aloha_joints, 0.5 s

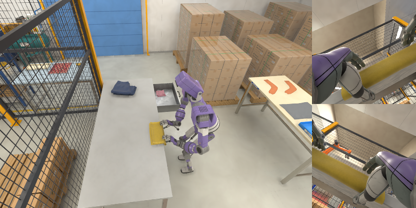R joints 20 32 -66 81 -124 -75 145, 361 -88 793, 93 26 -25, 25 7 97, 72, tips 15 3 125, 21 90 125, 4 90 125, -13 90 121. L joints 17 31 -62 81 -126 -73 145, 359 88 792, 94 -24 -26, -25 6 -97, 71, tips 15 -3 124, 21 -90 125, 4 -90 125, -13 -91 122. Torso joints 457. Base. Camera 565 1112 2262, -8 -73 -68, -99 10 1
[0.299, 0.537, -1.078, 1.419, -2.202, -1.281, 2.531, 0.74, 0.015, -0.003, 0.124, 0.021, -0.090, 0.125, 0.004, -0.090, 0.125, -0.013, -0.091, 0.122, 0.347, 0.564, -1.147, 1.419, -2.162, -1.304, 2.528, 0.74, 0.015, 0.003, 0.125, 0.021, 0.090, 0.125, 0.004, 0.090, 0.125, -0.013, 0.090, 0.121, 0.457, 0.000, 0.000, 0.000]

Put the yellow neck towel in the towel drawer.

[0.320, 0.539, -1.072, 1.424, -2.198, -1.268, 2.532, 0.70, 0.015, -0.006, 0.124, 0.021, -0.086, 0.125, 0.004, -0.087, 0.125, -0.013, -0.088, 0.122, 0.368, 0.568, -1.140, 1.426, -2.155, -1.288, 2.530, 0.67, 0.015, 0.007, 0.125, 0.021, 0.087, 0.125, 0.004, 0.087, 0.125, -0.013, 0.086, 0.121, 0.457, 0.000, 0.000, 0.000]
